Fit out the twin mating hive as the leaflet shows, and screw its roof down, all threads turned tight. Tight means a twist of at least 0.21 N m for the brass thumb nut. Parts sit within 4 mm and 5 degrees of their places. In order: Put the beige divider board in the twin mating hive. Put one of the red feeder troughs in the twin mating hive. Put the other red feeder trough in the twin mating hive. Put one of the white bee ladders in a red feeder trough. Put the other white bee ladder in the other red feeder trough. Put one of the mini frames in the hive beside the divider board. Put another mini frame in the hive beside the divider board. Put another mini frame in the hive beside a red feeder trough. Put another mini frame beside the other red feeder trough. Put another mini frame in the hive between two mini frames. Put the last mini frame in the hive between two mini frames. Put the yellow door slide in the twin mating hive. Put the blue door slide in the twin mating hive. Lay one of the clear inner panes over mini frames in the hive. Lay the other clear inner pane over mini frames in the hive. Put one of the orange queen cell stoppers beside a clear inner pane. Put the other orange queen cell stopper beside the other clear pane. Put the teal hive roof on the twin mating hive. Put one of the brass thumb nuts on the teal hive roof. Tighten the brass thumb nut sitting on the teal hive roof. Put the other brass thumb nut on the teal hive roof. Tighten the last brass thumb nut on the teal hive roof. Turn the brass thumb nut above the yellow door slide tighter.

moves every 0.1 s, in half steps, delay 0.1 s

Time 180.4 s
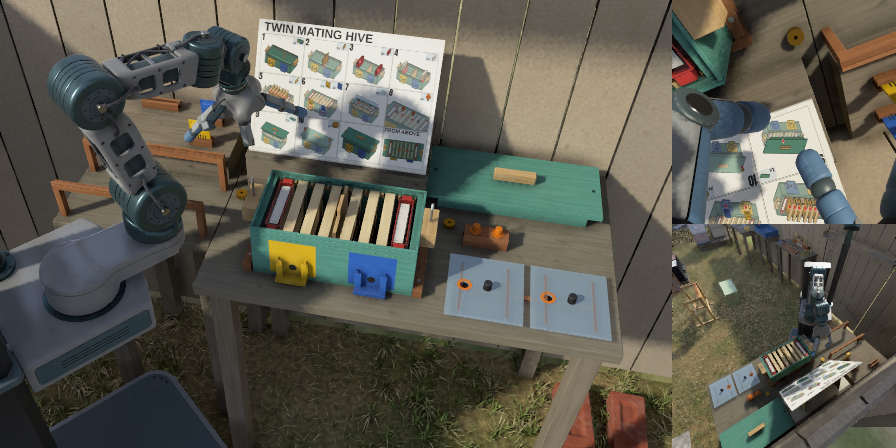C545 R454747569507594533475470592037t500472657i623500639m500528656r376500638e401676497

R467504528507472488500
R467502528507472488500
R469502529507472488500
R469502529505472486500e487504498
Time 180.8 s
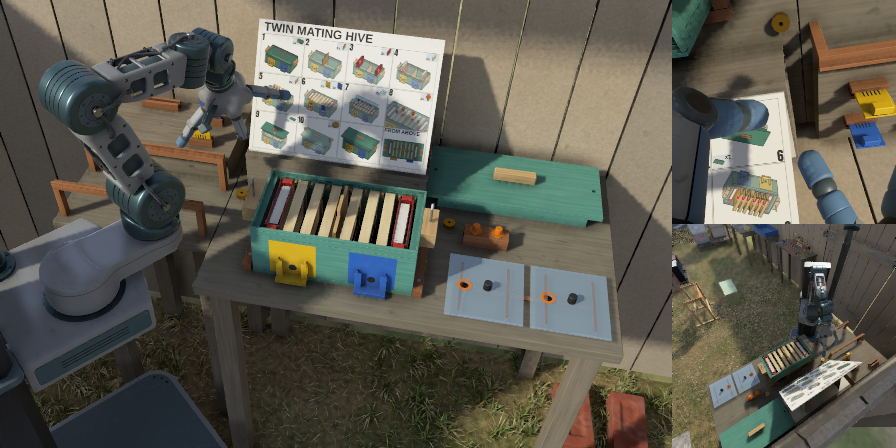C545 R447748575508592539453469583039t500471657i624500638m500529657r376500638e398677495

R467504528505472486500
R467504528506474485500
R468506526506474485500
R468508526506474485500
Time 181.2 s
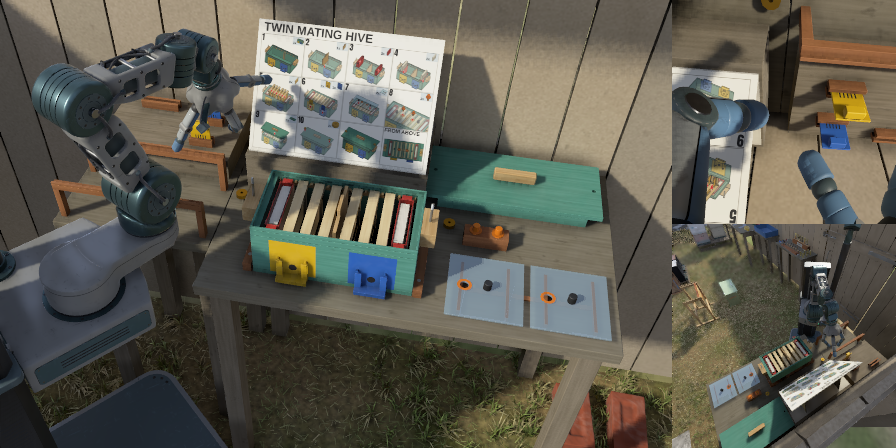C545 R440749582509589544434472570039t500471657i624500638m500529657r376500638e396678494

R467512528506474485500
R467516528505474484500
R467522528505474484500
R469526529506474482500
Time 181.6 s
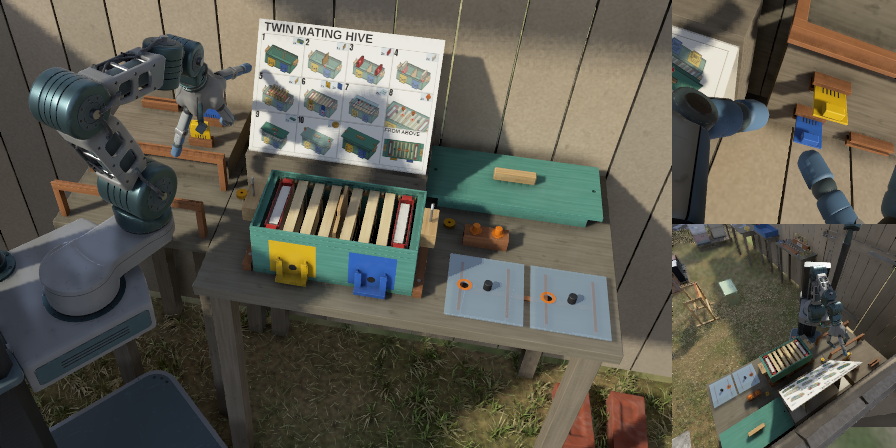C545 R433751588510586550419478554039t500471657i624500638m500529657r376500638e395678493

R470530528506474482500
R468534526505476484500e532492506
R472534524505480486500e566488504
R479528519505484486500e571488508
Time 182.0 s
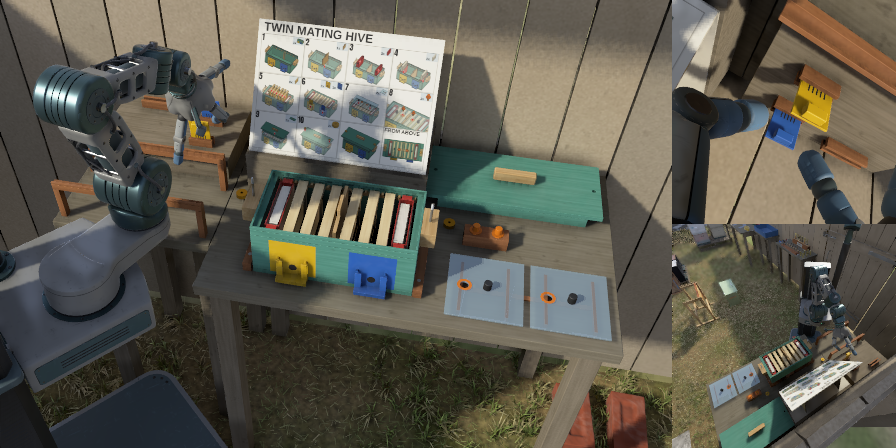C545 R427758594511583555408488537039t500471657i624500638m500529657r376500638e398677495

R478526516504484488500e555490516
R474526518504482488500e540490527
R479528519504484488500e525490533
R487518511503490490500e512494524
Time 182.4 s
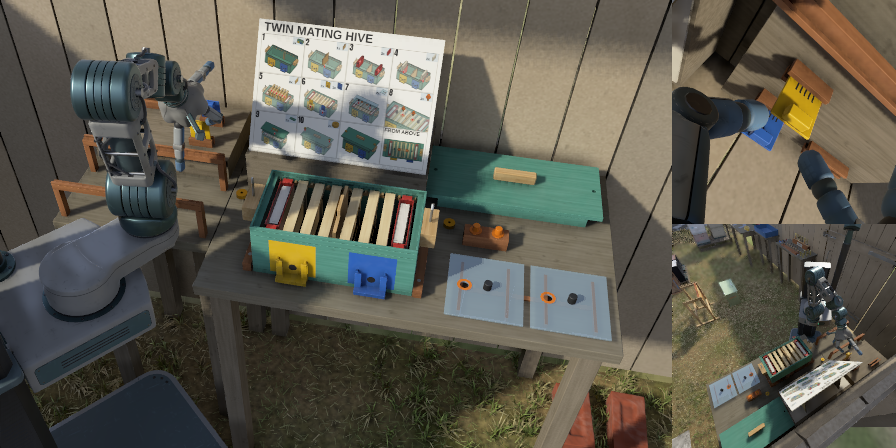C545 R422764599512580559403496525040t500471657i624500638m500529657r376500638e410675498

R495506504501496496500
hold
R500500500
R499502502
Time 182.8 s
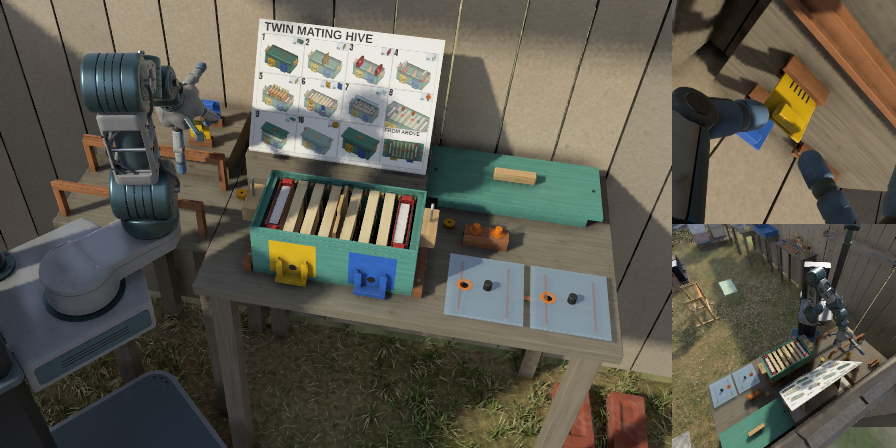C545 R420766600512579560402500520040t500471657i624500638m500529657r376500638e412674501

R498516509500502500500
R500530517e504496542
R501534518e508498546
R502528514e507500538
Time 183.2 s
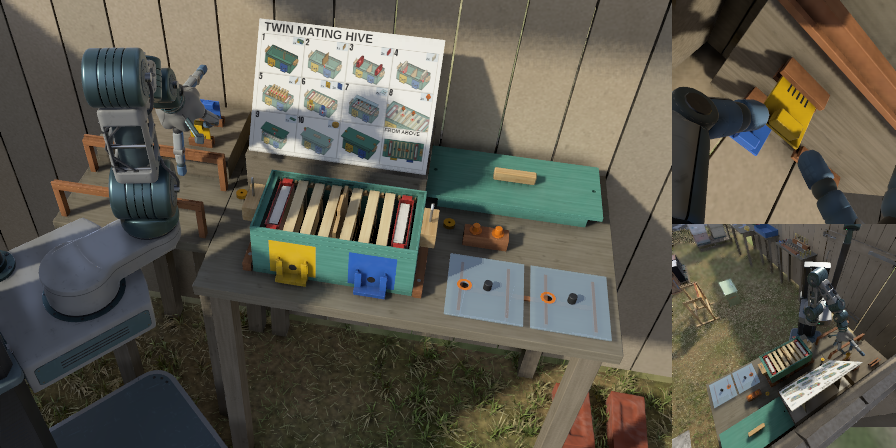C545 R420769602513579560402500521040t500471657i624500638m500529657r376500638e412674506

R501516508e503500522
hold
hold
hold
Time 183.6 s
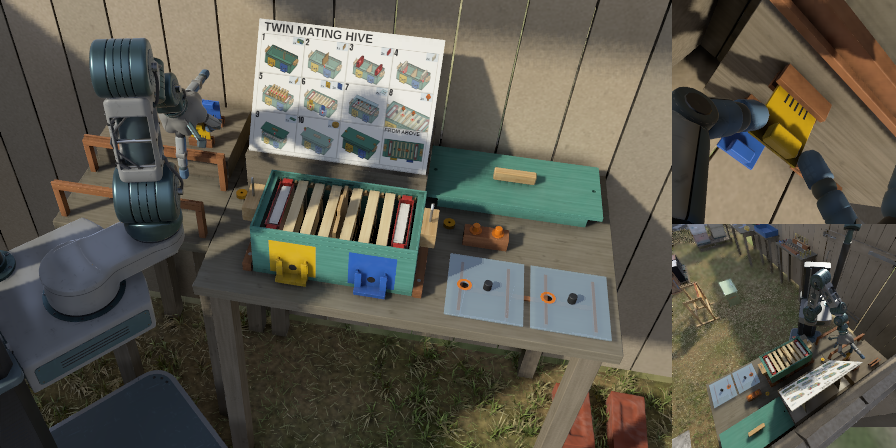C545 R420773604513579560402500521040t500471657i624500638m500529657r376500638e413674512

Rt500510500m500490500
Rt500502500i500500501m500496499
Rt500502500i501500500m500498500
Rt500501499m500498499
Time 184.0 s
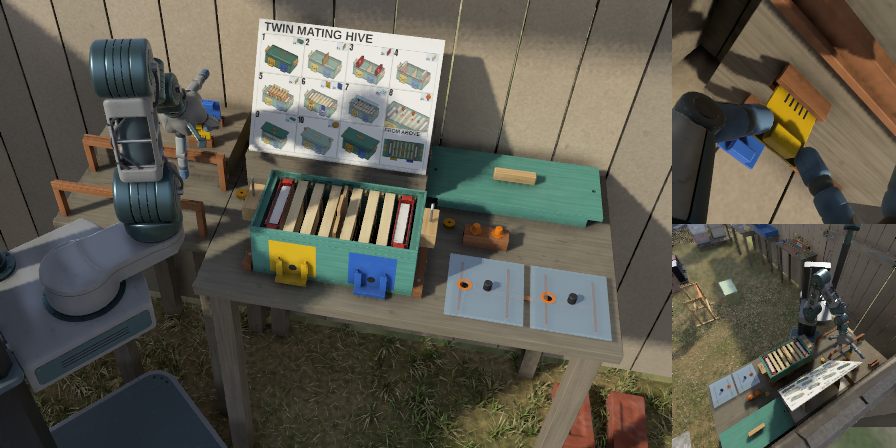C545 R420773604513579560402500521030t500476657i624500638m500525657r376500638e413674512

Rt500508497i497500503m500490496r502500502
Rt500502501i499500500m500498501r501500500
Rt500502499m500496498
Rt500507497i498500502m500488495r504500503
